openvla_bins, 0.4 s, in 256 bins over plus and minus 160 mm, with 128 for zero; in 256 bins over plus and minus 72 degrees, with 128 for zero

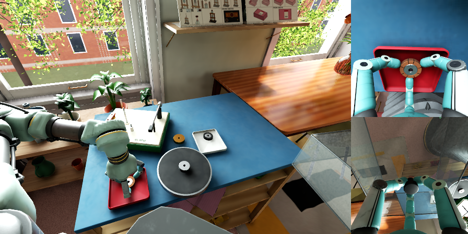R 456 108 237, 0 79 62, -91 -25 32, 15, tips 0 -13 144, 14 10 144, -13 10 145. L -169 238 553, 0 80 60, 68 -45 59, 45, tips 0 33 133, 25 -14 132, -26 -15 132. Base. Head 24 38. Camera 534, 0 -79 -62

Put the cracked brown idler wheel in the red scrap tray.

128 128 128 128 128 128 74 128 128 128 128 128 128 128 128 128 130 117 121 128 128 128 90 128 129 129 130 127 129 127 127 128 128 128 128 128 128
